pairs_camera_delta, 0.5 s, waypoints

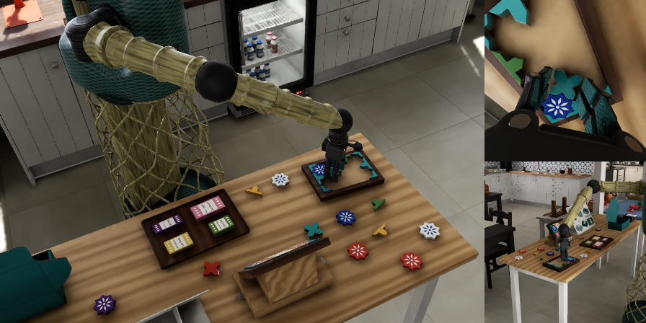R 332 33 1810, 5 71 70, -45 64 -62, 56. Base. Camera 2134, -6 -71 -70

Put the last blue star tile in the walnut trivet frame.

position x=-3 y=-27 z=-26 | base forward=+0 left=+0 turn_left=+0.0
